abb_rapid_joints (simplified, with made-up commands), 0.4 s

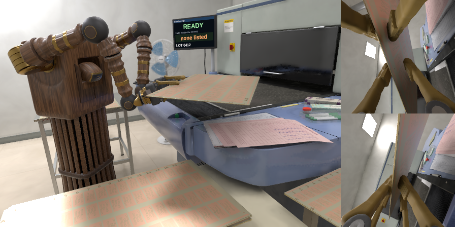R joints 113 -11 15 102 -11 95 -98, 588 -14 302, 87 40 27, 25 11 -96, 2. L joints 113 -12 24 104 16 100 -109, 584 58 300, 98 2 21, 21 -1 -98, 25. Torso joints 371. Camera 956 -892 474, -40 87 -29, 91 40 -6
T_ROB_R: MoveAbsJ [112.8,-11.5,15.1,102.0,-10.7,94.8,-98.5], v10, fine, tool0;
T_ROB_R: g_MoveTo 1.6;
T_ROB_L: MoveAbsJ [113.2,-11.5,23.9,104.4,15.6,99.7,-109.1], v10, fine, tool0;
T_ROB_L: g_MoveTo 25.3;
Set_torso [371.3];

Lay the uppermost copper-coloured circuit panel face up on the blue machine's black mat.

T_ROB_R: MoveAbsJ [112.0,-11.5,15.0,101.1,-11.0,96.3,-98.5], v10, fine, tool0;
T_ROB_R: g_MoveTo 0.0;
T_ROB_L: MoveAbsJ [112.8,-11.5,23.7,103.3,15.3,99.6,-109.1], v20, fine, tool0;
T_ROB_L: g_MoveTo 0.3;
